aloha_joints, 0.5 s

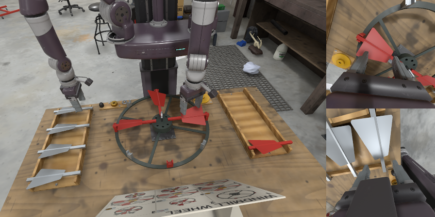R joints 60 31 46 104 -18 0 49, 199 -428 83, 0 1 -100, -100 1 0, 68. L joints -20 33 30 110 4 7 -139, 359 76 128, 1 -1 -100, 41 -91 1, 68. Torso joints 875. Base. Camera 876 -111 672, -70 9 -71, 15 99 -2
[-0.354, 0.569, 0.519, 1.912, 0.062, 0.128, -2.432, 0.73, 1.045, 0.533, 0.807, 1.809, -0.313, -0.002, 0.849, 0.72, 0.875, 0.000, 0.000, 0.000]

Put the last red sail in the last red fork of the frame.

[0.003, 0.645, 0.460, 1.786, -0.010, 0.238, -2.345, 0.73, 1.045, 0.533, 0.807, 1.806, -0.313, 0.000, 0.849, 0.72, 0.875, 0.000, 0.000, 0.000]
